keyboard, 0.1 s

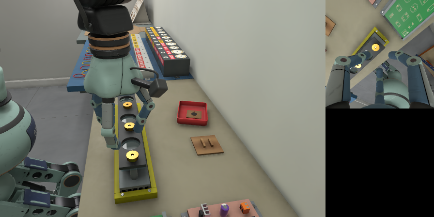R -77 252 328, 1 100 0, -91 0 -42, 49, tips 0 -34 147, 28 16 147, -28 16 146. Base. Camera 414, 1 52 85, 100 -1 0

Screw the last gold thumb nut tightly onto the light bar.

> a14 r17 s3 z11
